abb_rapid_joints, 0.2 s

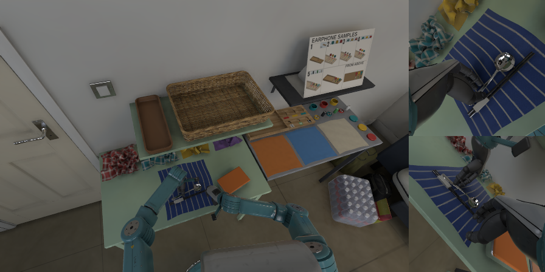R joints 39 31 -61 117 12 -80 54, 448 -94 52, 0 -1 -100, 98 21 0, 36, tips 15 21 124, 21 72 125, 4 72 126. L joints 68 6 -73 58 52 -79 48, 534 40 28, -49 2 -87, -87 3 49, 17, tips 15 -31 124, 21 -63 125, 4 -63 125. Torso joints 279. Base. Camera 156 110 1095, 53 -23 -81, -32 -95 6
T_ROB_R: MoveAbsJ [38.9,31.4,-60.8,117.0,12.3,-80.0,54.1], vmax, fine, tool0;
T_ROB_R: g_MoveTo 35.8;
T_ROB_R: Set_thumb [15.0,21.3,124.2];
T_ROB_R: Set_index [21.1,72.0,125.5];
T_ROB_R: Set_middle [4.1,72.2,125.6];
T_ROB_L: MoveAbsJ [68.3,6.1,-73.1,57.7,52.1,-79.2,47.8], vmax, fine, tool0;
T_ROB_L: g_MoveTo 17.0;
T_ROB_L: Set_thumb [15.4,-31.0,124.2];
T_ROB_L: Set_index [20.8,-63.0,124.9];
T_ROB_L: Set_middle [3.8,-63.0,124.9];
Set_torso [278.9];
Set_base [0.0,0.0,0.0];

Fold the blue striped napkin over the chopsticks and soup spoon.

T_ROB_R: MoveAbsJ [38.9,31.3,-60.8,116.8,12.2,-79.9,54.1], vmax, fine, tool0;
T_ROB_R: g_MoveTo 36.0;
T_ROB_R: Set_thumb [15.2,21.0,124.2];
T_ROB_R: Set_index [21.0,71.5,125.4];
T_ROB_R: Set_middle [4.1,71.9,125.5];
T_ROB_L: MoveAbsJ [68.9,7.4,-72.9,61.1,51.4,-80.1,48.9], vmax, fine, tool0;
T_ROB_L: g_MoveTo 21.9;
T_ROB_L: Set_thumb [15.4,-28.2,124.2];
T_ROB_L: Set_index [20.8,-64.8,124.9];
T_ROB_L: Set_middle [3.8,-65.6,124.9];
